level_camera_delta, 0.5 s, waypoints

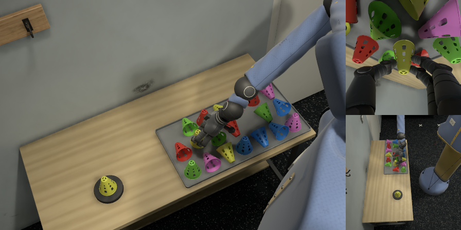R -3 1473 985, -49 85 18, -34 1 -94, 32, tips 0 -28 176, 15 29 178, -15 24 178. Base. Camera 1570, -6 80 59, 100 8 0

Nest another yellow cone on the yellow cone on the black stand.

R499442500500500500485t500510497i500492498m500494498
